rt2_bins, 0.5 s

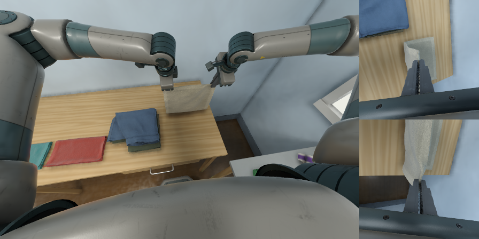R 588 -263 1088, 41 0 -91, 91 -2 41, 4. L 584 -21 1102, 41 -1 -91, 91 -2 41, 3. Base. Head -9 57. Camera 125 -13 1522, 53 -8 -84, -15 -99 0

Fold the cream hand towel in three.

0 90 129 95 128 154 128 252 88 129 93 128 155 128 243 128 128 128 128 128
